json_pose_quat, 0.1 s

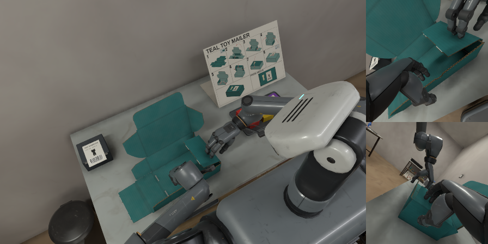R 457 -100 88, -1 48 -88, -4 88 48, 47, tips 17 15 124, 26 78 124, 6 78 125, -13 40 67. L 406 72 63, -21 -1 -98, -98 -2 21, 50, tips 17 -14 124, 27 -80 124, 6 -80 125, -16 -80 121. Base. Camera -31 251 1074, 56 -25 -79, -48 -87 -7
{"right": {"position": [0.457, -0.100, 0.088], "rotation": [0.001, 0.020, -0.969, -0.245], "gripper": 0.047, "thumb": [0.017, 0.015, 0.124], "index": [0.026, 0.078, 0.124], "middle": [0.006, 0.078, 0.125], "ring": [-0.013, 0.040, 0.067]}, "left": {"position": [0.406, 0.072, 0.063], "rotation": [0.077, 0.711, -0.695, -0.073], "gripper": 0.050, "thumb": [0.017, -0.014, 0.124], "index": [0.027, -0.080, 0.124], "middle": [0.006, -0.080, 0.125], "ring": [-0.016, -0.080, 0.121]}, "base": [0.000, 0.000, 0.000]}

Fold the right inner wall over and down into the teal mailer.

{"right": {"position": [0.457, -0.101, 0.085], "rotation": [0.002, 0.019, -0.970, -0.241], "gripper": 0.045, "index": [0.027, 0.078, 0.125], "middle": [0.006, 0.073, 0.124], "ring": [-0.013, 0.041, 0.067]}, "left": {"position": [0.407, 0.072, 0.080], "thumb": [0.017, -0.013, 0.124], "index": [0.027, -0.080, 0.125], "middle": [0.006, -0.079, 0.125], "ring": [-0.015, -0.080, 0.121]}}
